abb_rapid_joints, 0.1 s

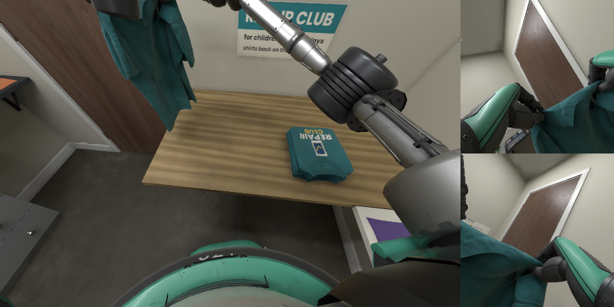R joints 88 10 -60 51 107 -21 -32, 732 85 448, 48 66 -58, 47 37 80, 0, tips 15 39 125, 22 53 126, 2 50 126, -12 47 122, -27 49 109. L joints 140 33 -121 113 38 -95 113, 581 175 472, 70 33 -63, -49 -42 -76, 0, tips 15 -40 125, 20 -55 127, 3 -54 126, -13 -47 121, -28 -49 109. Torso joints 289. Base. Head -9 49. Camera 111 -11 534, 58 -10 -81, -15 -99 1
T_ROB_R: MoveAbsJ [87.7,10.4,-59.5,50.5,107.4,-21.3,-32.3], vmax, fine, tool0;
T_ROB_R: g_MoveTo 0.0;
T_ROB_R: Set_thumb [15.2,39.3,125.4];
T_ROB_R: Set_index [21.6,52.6,126.3];
T_ROB_R: Set_middle [1.9,50.3,125.9];
T_ROB_R: Set_ring [-12.4,47.1,121.9];
T_ROB_R: Set_little [-27.2,48.6,109.5];
T_ROB_L: MoveAbsJ [139.9,33.2,-121.0,112.9,37.7,-94.9,113.3], vmax, fine, tool0;
T_ROB_L: g_MoveTo 0.0;
T_ROB_L: Set_thumb [14.6,-40.1,125.2];
T_ROB_L: Set_index [20.4,-54.6,126.7];
T_ROB_L: Set_middle [3.1,-54.4,126.4];
T_ROB_L: Set_ring [-12.8,-46.6,121.2];
T_ROB_L: Set_little [-27.5,-48.9,109.3];
Set_torso [288.5];
Set_base [0.0,0.0,0.0];
Set_head [-8.6,49.3];

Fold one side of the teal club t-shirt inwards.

T_ROB_R: MoveAbsJ [88.6,5.8,-57.1,44.6,108.6,-21.8,-36.5], vmax, fine, tool0;
T_ROB_R: Set_thumb [18.9,73.3,109.2];
T_ROB_R: Set_index [19.2,32.7,117.3];
T_ROB_R: Set_middle [4.3,41.5,121.0];
T_ROB_R: Set_ring [-12.4,47.0,121.9];
T_ROB_R: Set_little [-27.1,48.6,109.5];
T_ROB_L: MoveAbsJ [140.7,35.1,-122.2,112.4,36.1,-92.9,112.4], vmax, fine, tool0;
T_ROB_L: Set_thumb [19.2,-73.1,109.5];
T_ROB_L: Set_index [19.4,-33.0,117.3];
T_ROB_L: Set_middle [4.3,-45.6,121.8];
T_ROB_L: Set_ring [-12.8,-46.5,121.2];
T_ROB_L: Set_little [-27.2,-49.0,109.2];
Set_base [0.1,0.0,0.0];
